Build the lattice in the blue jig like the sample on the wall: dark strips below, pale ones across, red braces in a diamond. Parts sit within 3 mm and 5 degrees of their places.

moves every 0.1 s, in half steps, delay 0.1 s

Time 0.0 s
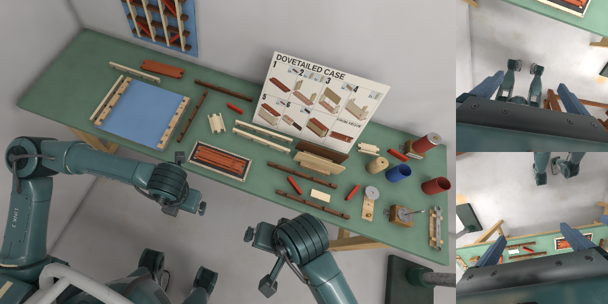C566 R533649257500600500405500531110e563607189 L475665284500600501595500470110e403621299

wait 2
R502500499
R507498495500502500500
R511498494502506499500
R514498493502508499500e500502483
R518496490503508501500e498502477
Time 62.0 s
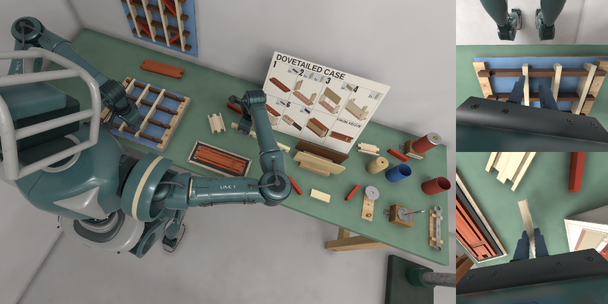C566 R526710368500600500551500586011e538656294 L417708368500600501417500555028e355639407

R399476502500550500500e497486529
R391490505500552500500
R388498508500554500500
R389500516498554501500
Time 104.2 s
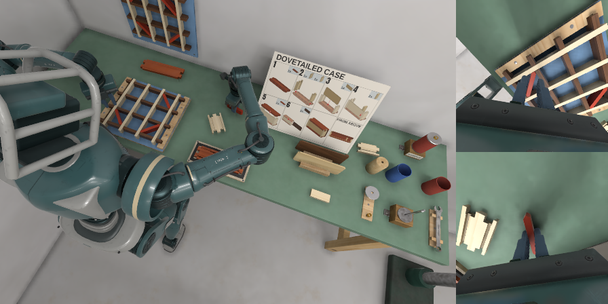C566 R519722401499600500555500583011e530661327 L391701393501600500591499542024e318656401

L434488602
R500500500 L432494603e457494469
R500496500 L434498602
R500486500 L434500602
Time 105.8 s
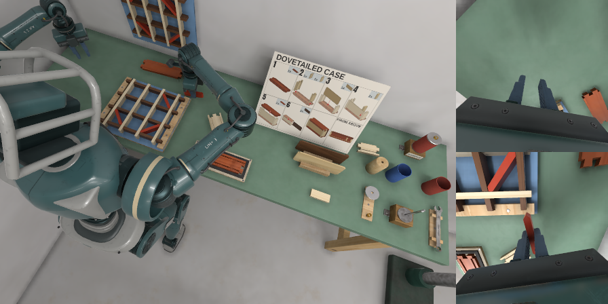C566 R471706408500600500513500599011e517654346 L354698448500600500591500542028e305656393

R381502519501470502500
R383502518500470500500
R381502517500470500500
R381502517501470502500
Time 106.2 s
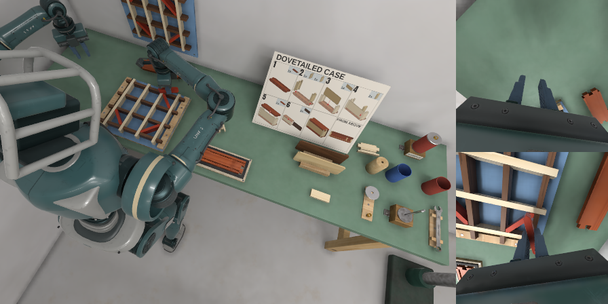C566 R442707413500600500486500599011e496654361 L354698448500600500591500542028e305655393

R381504517501470502500
R385506517500470500500
R399510515500474500500
R421514511501480502500
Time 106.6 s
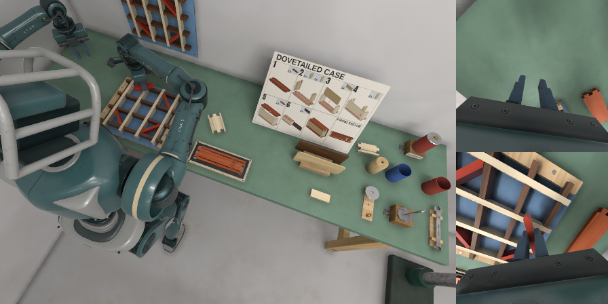C566 R419708416500600499467501594011e480654368 L354698448500600500591500542028e305655393

R456520507501486502500
R486520503
R498512501
hold
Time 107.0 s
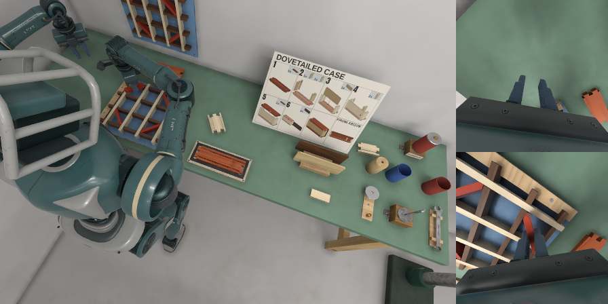C566 R411712417499600500459500591011e469656369 L355698448500600500591500542028e305655393

hold
R501500502500498500500
hold
R501502502
R501506502
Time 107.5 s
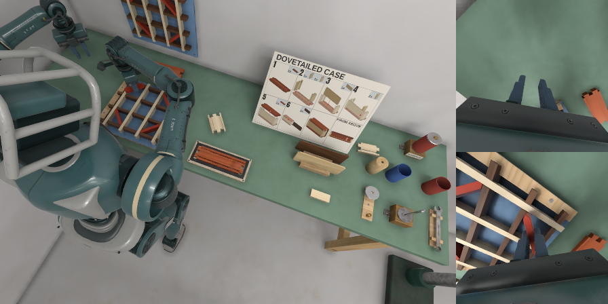C566 R411712417499600500458500591011e469656369 L354698448500600500591500542028e305655393

R500510500
R500512500
R502512499
R502512499
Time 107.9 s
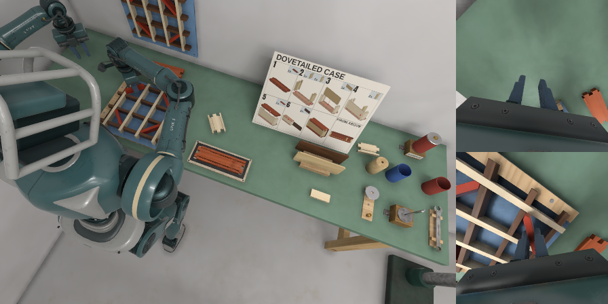C566 R411713417499600500458500591011e469657369 L354698448500600500591500542028e305655393

R500514500
R500512500
R500510500
R500510500
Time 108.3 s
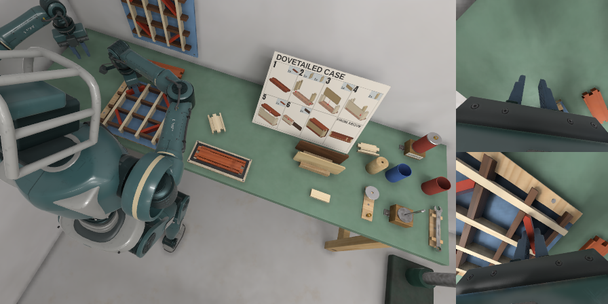C566 R411716417499600500458500591011e469659369 L354698448500600500591500542028e305655393

R500512500
R500512500
R501510502
hold
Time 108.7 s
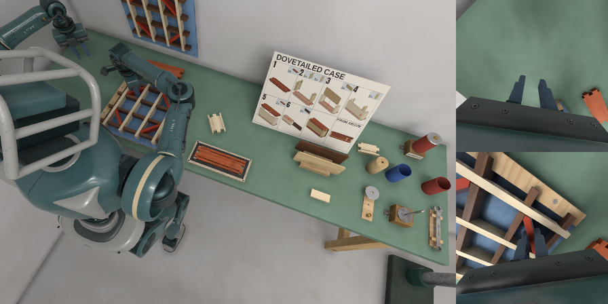C566 R411719417499600500458500591011e469660369 L354698448500600500591500542028e305655393

hold
R500500500500500500510
R500498500500500500509
R500496500
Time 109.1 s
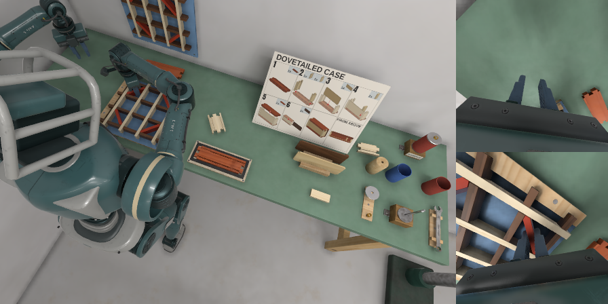C566 R411719417499600500458500591011e469660369 L354698448500600500591500542028e305655393

R500490500
R501464497
R507438495
R536428483
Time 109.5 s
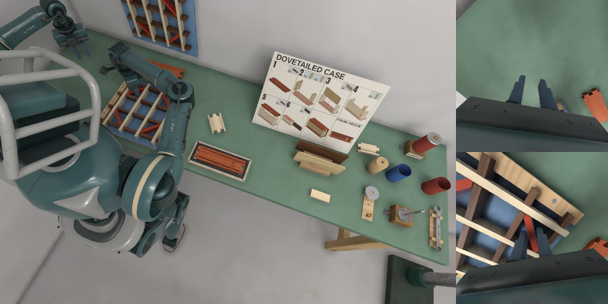C566 R411713417499600500458500591020e470656369 L354698448500600500591500542028e305655393

R569434467500500500510
R595452456
R604472452
R610486450
